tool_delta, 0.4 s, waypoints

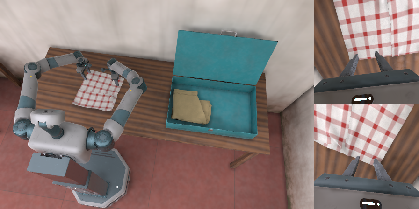R -322 1744 1034, 0 100 0, -1 0 100, 56. L -586 1743 1093, 0 100 0, -27 0 -96, 65. Base. Camera 2601, 1 91 42, 100 -1 0

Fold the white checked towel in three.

R490532505500500530500 L493457506501500497490 B500500500
